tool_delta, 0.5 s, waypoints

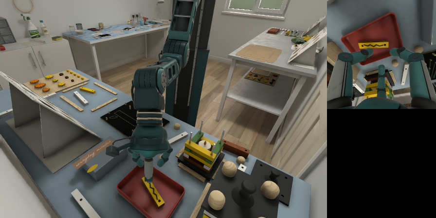R -24 413 291, 0 100 0, -2 0 100, 46, tips 0 -32 153, 27 16 153, -27 16 152. Base. Camera 501, 2 58 81, 100 -3 0

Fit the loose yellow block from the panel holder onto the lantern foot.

R547685487500500540499t500499500i500500500m500500500 B500500500
